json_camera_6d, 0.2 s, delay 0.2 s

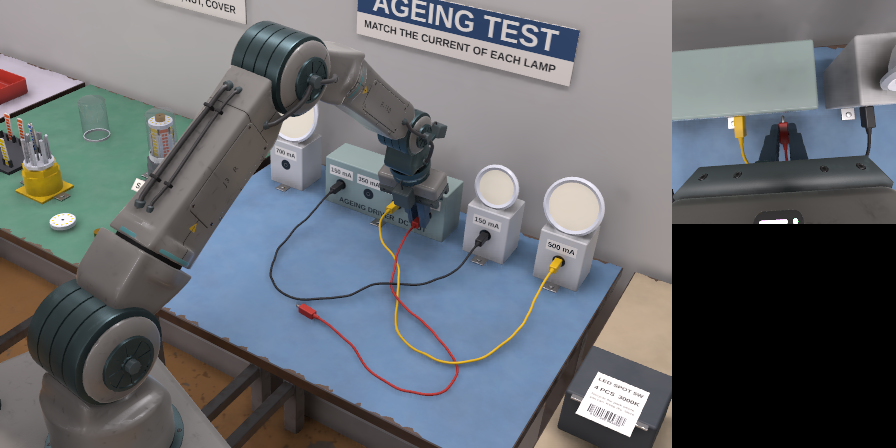R 149 -11 1439, 18 63 76, 84 31 -45, 12. Base. Camera 843, 2 -83 -55
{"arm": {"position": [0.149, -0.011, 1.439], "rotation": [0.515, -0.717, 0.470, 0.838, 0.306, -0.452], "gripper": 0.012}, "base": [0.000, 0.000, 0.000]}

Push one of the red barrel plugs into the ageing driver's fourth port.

{"arm": {"position": [0.158, -0.019, 1.450], "rotation": [0.514, -0.718, 0.469, 0.838, 0.306, -0.452], "gripper": 0.000}, "base": [0.000, 0.000, 0.000]}
